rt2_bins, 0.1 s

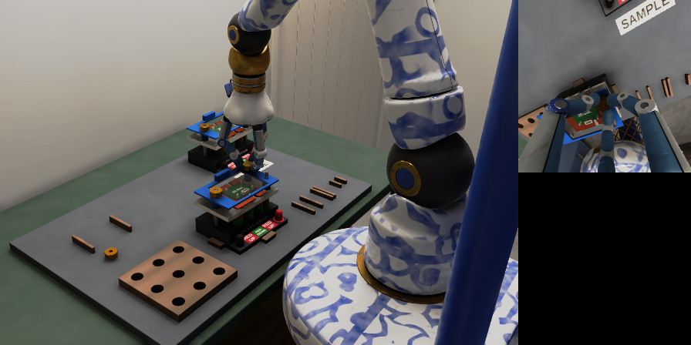R 437 -87 123, 0 0 -100, -84 -53 0, 15, tips 0 -16 146, 12 6 145, -11 13 145. Base. Camera -161 666 630, 53 -70 -48, -79 -61 2

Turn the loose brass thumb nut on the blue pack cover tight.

0 128 128 128 128 128 128 254 128 127 129 131 127 130 127 130 130 128 128 128
